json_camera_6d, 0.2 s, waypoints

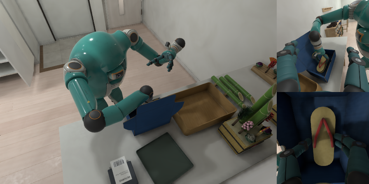R 64 150 985, 10 64 76, 40 68 -62, 62, tips 0 -39 145, 12 37 146, -12 42 147. L 118 -153 906, -62 67 -40, -71 -27 65, 126, tips 0 75 145, 12 -74 147, -12 -74 147. Base. Camera 897, 1 -65 -76
{"right": {"position": [0.064, 0.150, 0.985], "rotation": [0.911, -0.364, 0.192, 0.401, 0.677, -0.617], "gripper": 0.062, "thumb": [0.000, -0.039, 0.145], "index": [0.012, 0.037, 0.146], "middle": [-0.012, 0.042, 0.147]}, "left": {"position": [0.118, -0.153, 0.906], "rotation": [-0.334, -0.688, -0.645, -0.707, -0.270, 0.654], "gripper": 0.126, "thumb": [0.000, 0.075, 0.145], "index": [0.012, -0.074, 0.147], "middle": [-0.012, -0.074, 0.147]}, "base": [0.000, 0.000, 0.000]}

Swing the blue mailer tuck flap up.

{"right": {"position": [0.063, 0.150, 0.985], "rotation": [0.911, -0.364, 0.191, 0.400, 0.677, -0.617], "gripper": 0.071, "thumb": [0.000, -0.044, 0.145], "index": [0.012, 0.043, 0.146], "middle": [-0.012, 0.043, 0.147]}, "left": {"position": [0.118, -0.153, 0.906], "rotation": [-0.331, -0.685, -0.649, -0.709, -0.273, 0.650], "gripper": 0.126, "thumb": [0.000, 0.075, 0.145], "index": [0.012, -0.074, 0.147], "middle": [-0.012, -0.074, 0.147]}, "base": [0.000, 0.000, -0.001]}
